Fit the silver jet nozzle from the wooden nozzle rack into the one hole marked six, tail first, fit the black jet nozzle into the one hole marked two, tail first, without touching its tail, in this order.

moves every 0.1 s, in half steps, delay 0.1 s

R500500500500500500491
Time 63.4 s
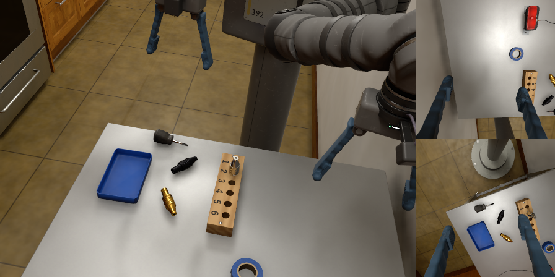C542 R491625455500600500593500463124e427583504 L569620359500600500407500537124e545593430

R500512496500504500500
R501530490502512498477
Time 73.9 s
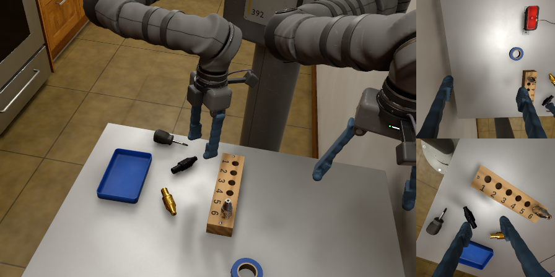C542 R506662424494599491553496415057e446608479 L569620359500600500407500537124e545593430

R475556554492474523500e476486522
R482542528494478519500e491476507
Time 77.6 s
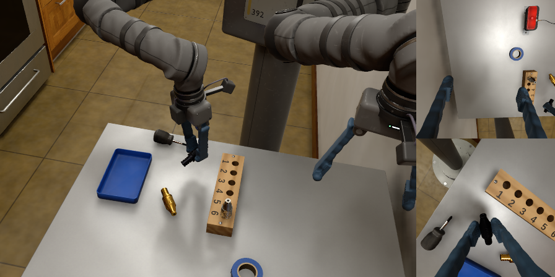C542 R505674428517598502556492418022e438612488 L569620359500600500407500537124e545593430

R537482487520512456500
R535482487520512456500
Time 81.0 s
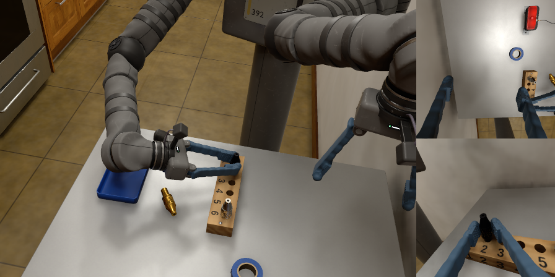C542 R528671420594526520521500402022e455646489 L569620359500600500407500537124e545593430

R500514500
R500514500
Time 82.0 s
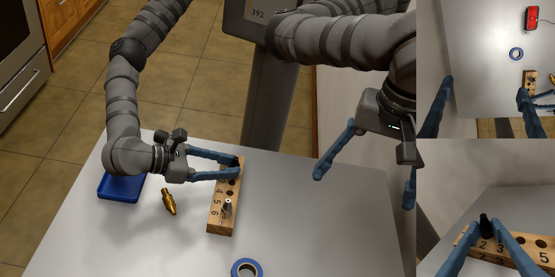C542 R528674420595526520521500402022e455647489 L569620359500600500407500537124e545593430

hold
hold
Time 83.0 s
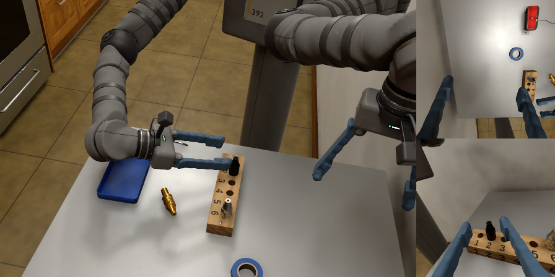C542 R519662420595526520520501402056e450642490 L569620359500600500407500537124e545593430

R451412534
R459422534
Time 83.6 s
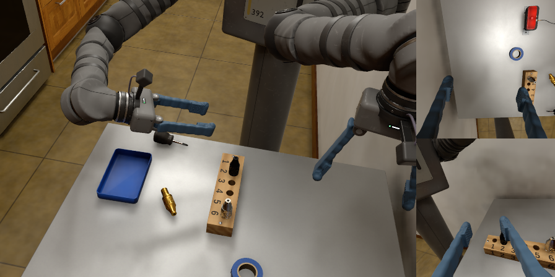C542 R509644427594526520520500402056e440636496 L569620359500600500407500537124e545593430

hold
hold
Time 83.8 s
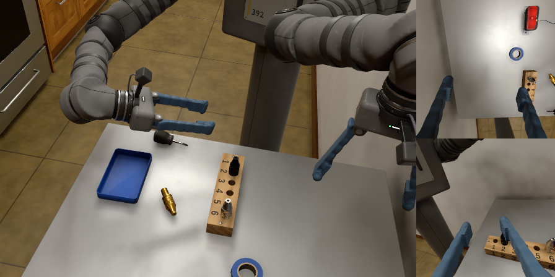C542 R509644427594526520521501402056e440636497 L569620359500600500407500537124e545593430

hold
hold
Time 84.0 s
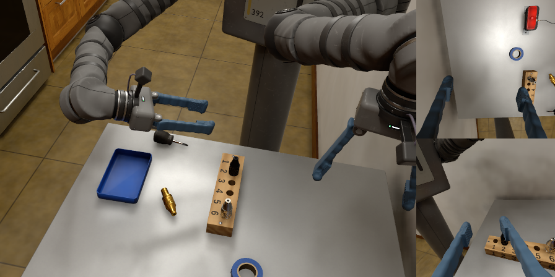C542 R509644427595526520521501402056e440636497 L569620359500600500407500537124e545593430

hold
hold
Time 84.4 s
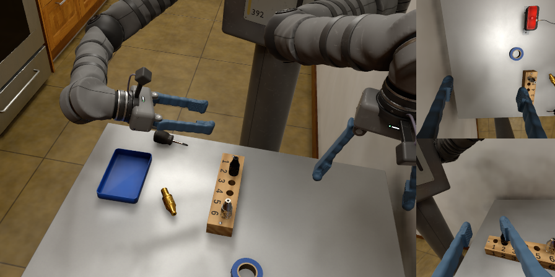C542 R509644427595526520521501402056e440636496 L569620359500600500407500537124e545593430

hold
hold
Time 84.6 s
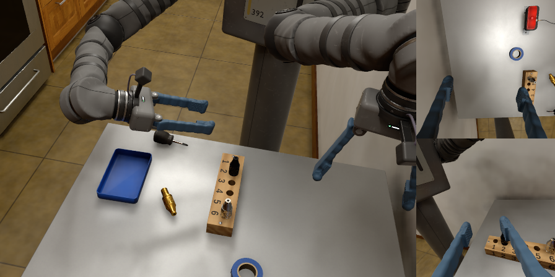C542 R509644427595526520521501402056e440636496 L569620359500600500407500537124e545593430

done
